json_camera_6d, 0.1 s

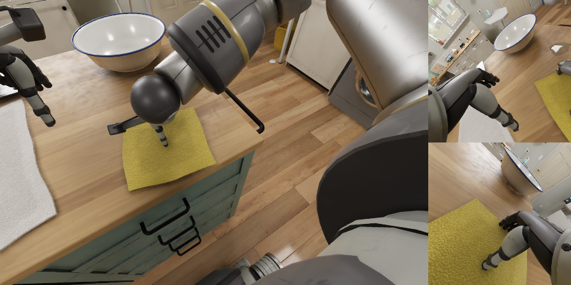R -135 -35 487, 0 58 82, -34 -77 54, 78, tips 12 -6 105, 18 85 106, 3 84 105, -10 85 102, -23 82 89. L -271 -68 305, 0 58 82, 52 69 -49, 81, tips 13 10 103, 18 -89 104, 3 -90 105, -11 -90 102, -24 -88 86. Camera 1251, 0 -58 -82
{"right": {"position": [-0.135, -0.035, 0.487], "rotation": [-0.939, 0.279, -0.202, -0.344, -0.768, 0.540], "gripper": 0.078, "thumb": [0.012, -0.006, 0.105], "index": [0.018, 0.085, 0.106], "middle": [0.003, 0.084, 0.105], "ring": [-0.010, 0.085, 0.102], "little": [-0.023, 0.082, 0.089]}, "left": {"position": [-0.271, -0.068, 0.305], "rotation": [0.852, -0.428, 0.303, 0.524, 0.694, -0.493], "gripper": 0.081, "thumb": [0.013, 0.010, 0.103], "index": [0.018, -0.089, 0.104], "middle": [0.003, -0.090, 0.105], "ring": [-0.011, -0.090, 0.102], "little": [-0.024, -0.088, 0.086]}}

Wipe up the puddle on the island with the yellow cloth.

{"right": {"position": [-0.135, -0.033, 0.490], "rotation": [-0.939, 0.280, -0.201, -0.345, -0.765, 0.543], "gripper": 0.078, "thumb": [0.013, -0.006, 0.104], "index": [0.018, 0.084, 0.105], "middle": [0.003, 0.085, 0.105], "ring": [-0.011, 0.085, 0.102], "little": [-0.024, 0.084, 0.087]}, "left": {"position": [-0.271, -0.068, 0.306], "rotation": [0.852, -0.428, 0.303, 0.524, 0.694, -0.494], "gripper": 0.081, "thumb": [0.013, 0.010, 0.103], "index": [0.018, -0.089, 0.104], "middle": [0.003, -0.090, 0.105], "ring": [-0.011, -0.090, 0.102], "little": [-0.024, -0.088, 0.086]}}
